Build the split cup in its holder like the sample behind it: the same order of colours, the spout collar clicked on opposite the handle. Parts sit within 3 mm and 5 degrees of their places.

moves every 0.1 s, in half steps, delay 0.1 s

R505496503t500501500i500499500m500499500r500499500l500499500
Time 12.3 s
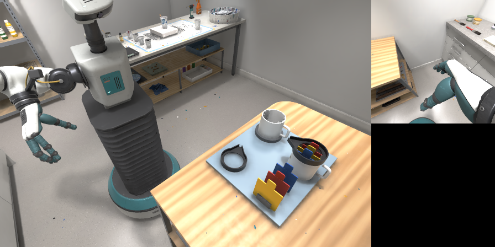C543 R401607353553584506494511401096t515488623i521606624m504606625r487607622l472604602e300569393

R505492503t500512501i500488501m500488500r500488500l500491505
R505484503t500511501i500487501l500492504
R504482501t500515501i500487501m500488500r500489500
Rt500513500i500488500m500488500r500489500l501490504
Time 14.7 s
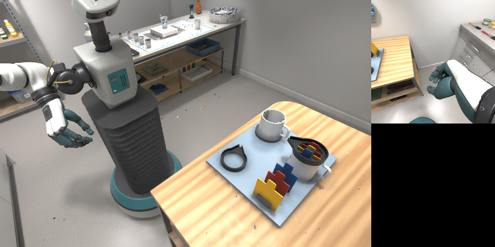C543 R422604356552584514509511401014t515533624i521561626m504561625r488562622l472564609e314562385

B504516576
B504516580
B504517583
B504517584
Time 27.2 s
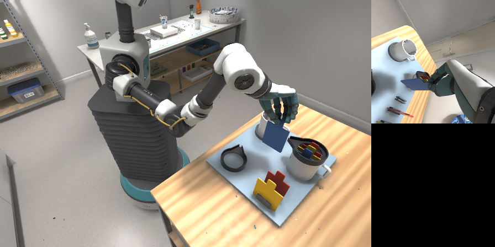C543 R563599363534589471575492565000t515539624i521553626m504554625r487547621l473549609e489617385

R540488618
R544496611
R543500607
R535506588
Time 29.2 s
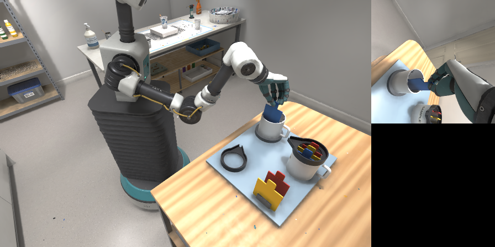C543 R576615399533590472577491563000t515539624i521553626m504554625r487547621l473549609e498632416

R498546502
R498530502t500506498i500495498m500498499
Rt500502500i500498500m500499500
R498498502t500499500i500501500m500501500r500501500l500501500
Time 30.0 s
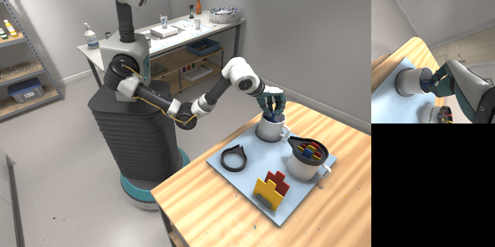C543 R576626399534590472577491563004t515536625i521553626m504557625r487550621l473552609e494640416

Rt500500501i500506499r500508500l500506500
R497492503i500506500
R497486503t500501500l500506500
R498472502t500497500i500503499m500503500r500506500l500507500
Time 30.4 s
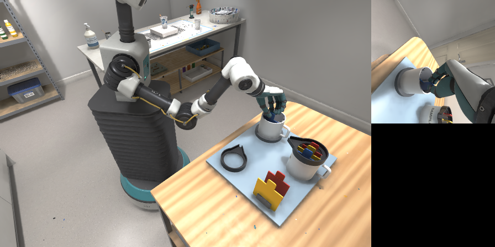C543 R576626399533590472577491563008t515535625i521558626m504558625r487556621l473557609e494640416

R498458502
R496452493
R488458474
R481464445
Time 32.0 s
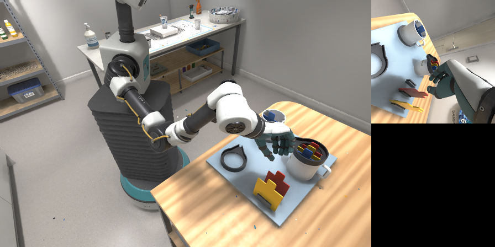C543 R558617339535589470576492565014t514532625i521561625m504561625r487562621l473564609e473623371

R481514445
R489514472498500500500
R493508489
hold
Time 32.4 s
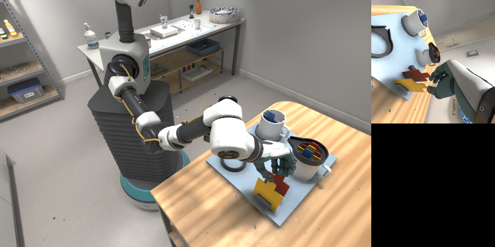C543 R553620326536588470575492566014t514532625i521561625m504561625r487562621l473564609e469619367

hold
hold
R497510503
R498524502
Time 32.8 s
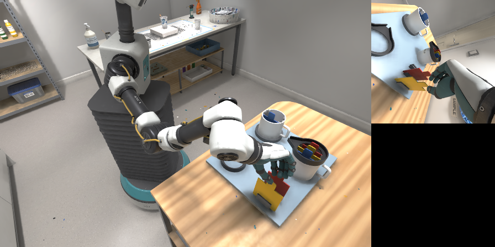C543 R553621326536588469575492566014t514532625i521561625m504561625r487562621l473564609e469620367

R497532503
R497526503t501508500i500495500m500495500r500496500l500495500
R497514503
R498504502t500508499i500494500m500495500r500496500l500494500
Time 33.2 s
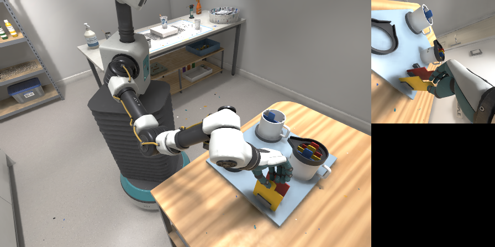C543 R553627326536588470575492566009t515535625i521559626m504559626r487560621l473562609e466623367

Rt500506499i500494500m500494500r500495500l500494500
Ri500494500l500494500
Ri500498499m500499499r500492500l500494500
Rt501508497i500497498
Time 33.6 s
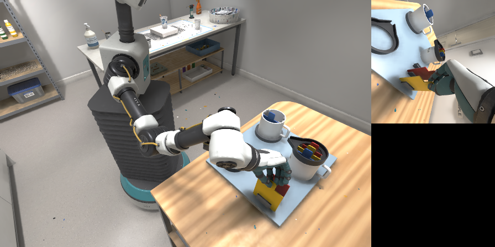C543 R553627326536588469575492566000t515539625i521554627m503554626r487555621l472554610e466623367

Rt501510497m501500499
Rt501510497i500495498m501498499r500498500l500498500
Rt501508498m500496499
R497482503
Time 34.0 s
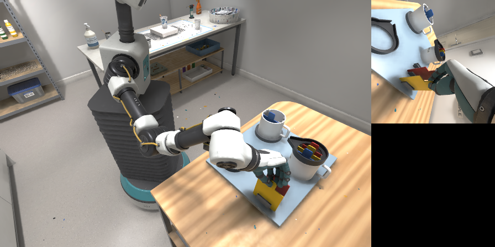C543 R553628326536588469575492566000t515542624i521555626m504556626r487549622l472551610e466623367

R497458503
R499426504
R500400510
R503386520
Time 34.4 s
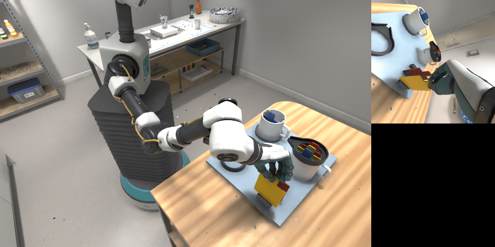C543 R553619326536588469575492566000t515541625i521555626m503555626r487549622l472550610e469620367

R508380533
R514390550
R521402571
R527426590
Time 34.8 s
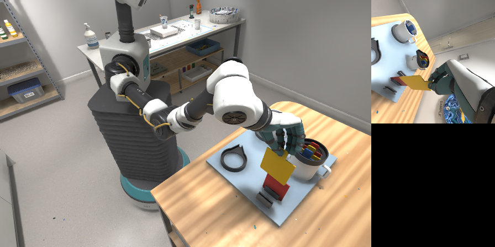C543 R556597333536588470575492566000t515541625i521555626m503555626r487549622l472550610e480607372

R534448603
R536470611
R537484617
R538496619
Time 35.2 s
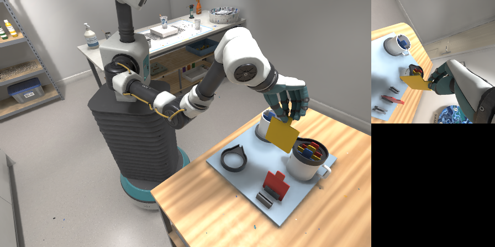C543 R563588353536588469575492566000t515541625i521555626m503555626r487549622l472550610e489604382

R538500619
R538504619
R537502617
R537502617
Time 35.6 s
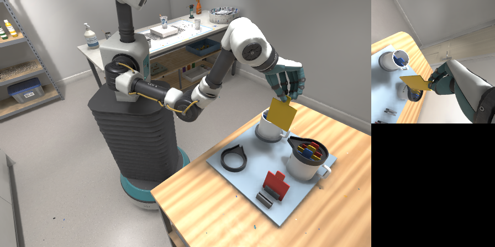C543 R571589375536588469575492566000t515541625i521555626m503555626r487549622l472550610e498609396

R537502617
R534514605
R526532584
R514546552
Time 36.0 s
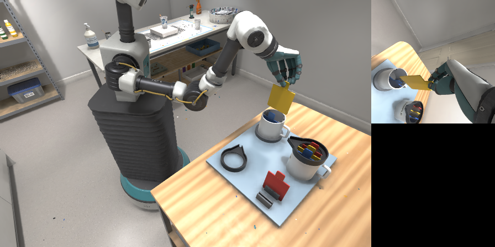C543 R578591397536588469575492566000t515541625i521555626m503555626r487549622l472550610e504611414

R505544523
R502532508
R498516502
hold
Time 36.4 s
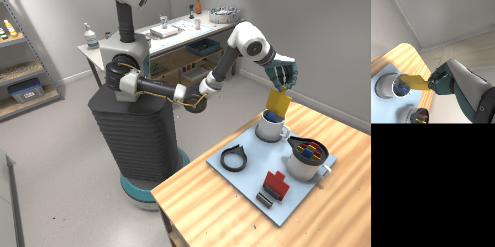C543 R580600402536588469575492566000t515541625i521555626m503555626r487549622l472550610e504619419

hold
hold
hold
R497502497500496500500
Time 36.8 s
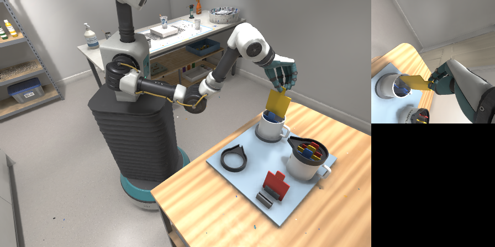C543 R580600402536588469575492566000t515541625i521555626m503555626r487549622l472550610e503619419

R497510495500494500500
R497518495
R496522501
R497532505498500498500
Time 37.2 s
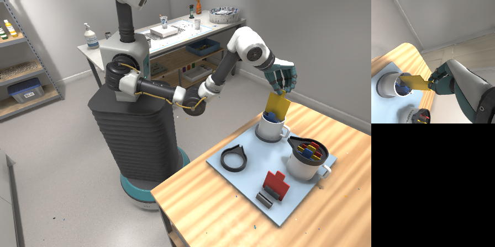C543 R580603400537588471573492568000t515541625i521555626m503555626r487549622l472550610e503621418

R498542509494500499500
R498556509
R497564507
R497570503
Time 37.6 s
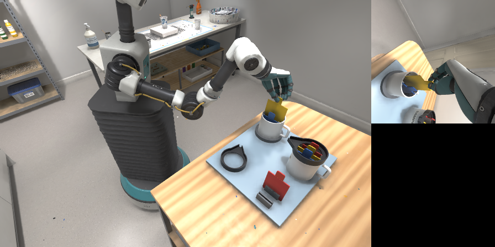C543 R580613401537587468573494568000t515541625i521555626m503555626r487549622l472550610e500628419

R498566502
R498550502
R498532502t501506498i499495499
R499510504t500502499i500498499m500499499
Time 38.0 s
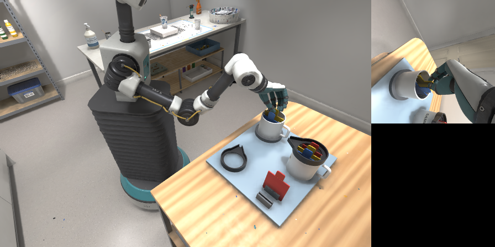C543 R580625401537587468573494568000t515541625i521555626m503555626r487549622l472550610e496638420

R499498504t500499500i500501500m500501500r500501500l500501500
Rt500497500i500504500m500504500r500504500l500504500
Rt500496500i500505500m500505500r500505500l500505500
R498494502i500503500m500503500
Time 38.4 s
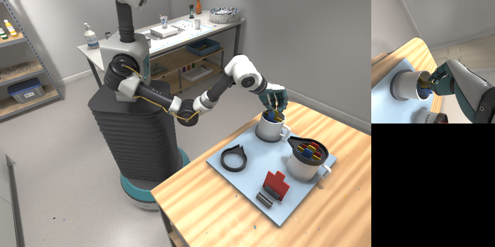C543 R580626402537587468573494568003t515539625i521557626m503557626r487551621l472552610e495639421

hold
R498496502t500499500
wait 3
R498490502
R501482504t500495499i500503500m500503500r500508500l500507500
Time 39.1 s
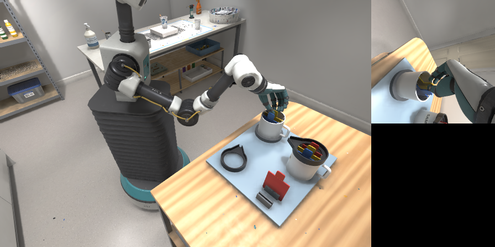C543 R580626402537587468573494568008t515536625i521559626m503560626r487554622l472555610e495638421

R501464504t500494499l500508500
R500454502i500502500m501502500
R494452485t500498500l500504500
R488462464t500501500
